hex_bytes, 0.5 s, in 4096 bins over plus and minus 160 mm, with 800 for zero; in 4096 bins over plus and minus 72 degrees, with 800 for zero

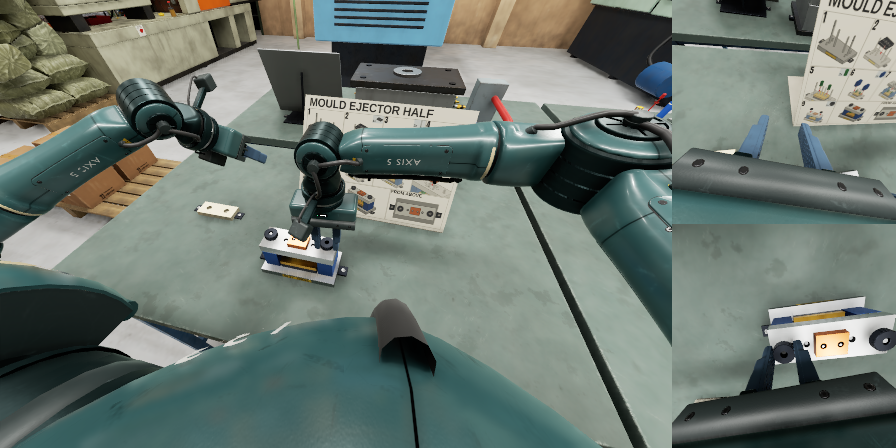R -19 373 278, 1 100 0, -99 1 13, 27. L -191 279 459, 33 71 62, 88 0 -47, 42. Base. Head 13 48. Camera 1338, 0 75 66, 100 0 0

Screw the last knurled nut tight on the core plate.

800800800802804EA7D7A8008008008008008009D4800800800800800
